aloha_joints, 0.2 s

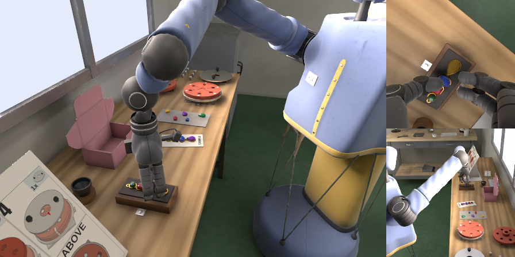R joints 116 -9 -118 64 -71 38 74, 857 224 876, -1 2 -100, 2 100 2, 25, tips 0 -25 159, 15 22 160, -15 23 160. Torso joints 468. Base. Camera 912 733 1361, -27 -81 -52, -95 32 0
[2.030, -0.152, -2.068, 1.123, -1.233, 0.656, 1.299, 0.16, 0.000, -0.025, 0.159, 0.015, 0.022, 0.160, -0.015, 0.023, 0.160, 0.468, 0.000, 0.000, 0.000]

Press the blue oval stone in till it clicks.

[2.030, -0.185, -2.090, 1.086, -1.235, 0.670, 1.290, 0.16, 0.000, -0.025, 0.159, 0.015, 0.022, 0.160, -0.015, 0.023, 0.161, 0.468, 0.000, 0.000, 0.000]
